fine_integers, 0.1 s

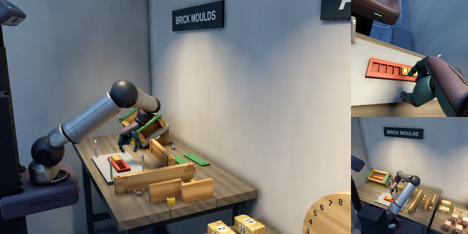R 430 177 84, -1 0 -100, -88 47 1, 26, tips 15 19 124, 15 75 125, 6 43 73, -10 40 64, -22 40 56. Base. Camera -68 -1269 575, 45 87 -22, 89 -46 -2
43039,17658,8395,16169,-26824,-19,2560,1476,1867,12400,1497,7526,12515,613,4329,7268,-998,4001,6357,-2208,4001,5609,0,0,0

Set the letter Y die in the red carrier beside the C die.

47823,13435,9724,10239,-29647,57,2663,1489,1836,12402,1449,7577,12516,613,4324,7368,-998,4016,6498,-2176,3974,5770,1,1,0
